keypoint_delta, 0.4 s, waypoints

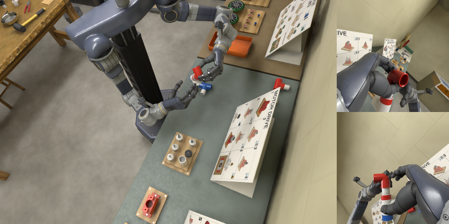R -46 774 556, 61 -17 77, 66 -42 -62, 77, tips 15 1 124, 23 92 125, 6 93 125, -10 40 66, -22 39 60. L 8 732 573, -88 22 -42, -42 6 90, 25, tips 15 -25 124, 24 -66 125, 6 -66 125, -10 -43 56, -22 -42 51. Base. Camera 1072, -14 87 48, 99 16 0

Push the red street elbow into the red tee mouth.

R491437505468611485470545557t500500500i500500500m501501499l500500500 L485557522506392486491412514t503468488i497518494m499515493r500501500l500500500
